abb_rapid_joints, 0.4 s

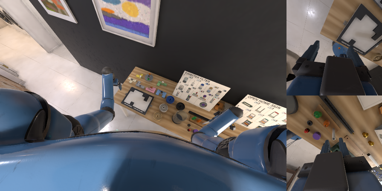R joints 51 13 83 0 -95 -87, 354 -552 168, 0 0 -100, 59 -81 0, 32. L joints 14 19 83 0 -102 -14, 537 333 214, 0 0 -100, 0 -100 0, 94. Torso joints 831. Base. Camera 96 14 987, 45 5 -89, 13 -99 0
T_ROB_R: MoveAbsJ [51.2,12.6,82.5,0.0,-95.1,-87.1], vmax, fine, tool0;
T_ROB_R: g_MoveTo 31.8;
T_ROB_L: MoveAbsJ [14.2,18.6,82.9,0.1,-101.5,-14.2], vmax, fine, tool0;
T_ROB_L: g_MoveTo 94.0;
Set_torso [830.9];
Set_base [0.0,0.0,0.0];

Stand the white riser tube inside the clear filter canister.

T_ROB_R: MoveAbsJ [50.9,12.4,82.9,-0.1,-95.2,-86.8], vmax, fine, tool0;
T_ROB_L: MoveAbsJ [14.4,18.9,82.1,0.1,-101.2,-14.4], vmax, fine, tool0;
Set_base [-0.7,-1.0,-0.1];
